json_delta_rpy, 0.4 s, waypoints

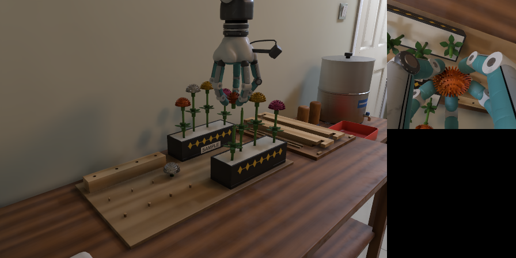R 574 -208 251, 0 0 -100, 82 57 0, 38, tips 0 -27 146, 26 -8 146, 17 23 146, -14 20 145, -26 -8 146. Base. Camera 278 477 441, 49 -80 -34, -86 -51 -2

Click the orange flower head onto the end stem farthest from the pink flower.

{"arm": {"position": {"x": -1.7, "y": -1.0, "z": -32.0}, "rotation": {"roll": -0.1, "pitch": 0.3, "yaw": 0.0}, "grip": 0.15, "thumb": {"thumb_x": 0.0, "thumb_y": 7.6, "thumb_z": -3.3}, "index": {"index_x": -10.5, "index_y": 3.3, "index_z": -5.0}, "middle": {"middle_x": -6.7, "middle_y": -10.4, "middle_z": -4.8}, "ring": {"ring_x": 3.8, "ring_y": -5.4, "ring_z": -2.5}, "little": {"little_x": 12.7, "little_y": 3.0, "little_z": -5.7}}, "base": {"forward": -0.2, "left": -0.6, "turn_left": 0.0}}
